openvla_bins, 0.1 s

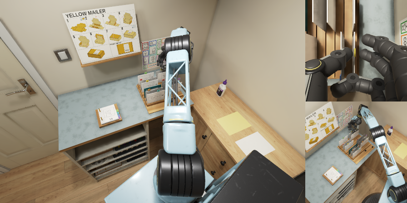R 82 -293 1227, -47 65 60, -31 -76 58, 12, tips 0 -19 176, 30 19 178, 0 17 178, -30 -25 119. Camera 906, 0 -65 -76

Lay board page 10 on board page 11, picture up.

128 131 132 128 128 128 20 128 128 128 128 128 128 128 128 128 128 128 128
